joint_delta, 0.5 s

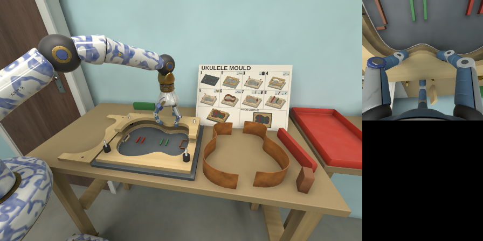R joints 39 56 -5 55 5 69 -99, 522 -406 67, 1 1 -100, 58 82 2, 76, tips 0 -42 146, 35 21 146, -48 28 147. Torso joints 499. Base. Camera -118 -612 463, 84 20 -51, 21 -98 -4

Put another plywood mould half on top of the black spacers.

R501484501477498539502524t500485500i514508500m492505500 B500500500
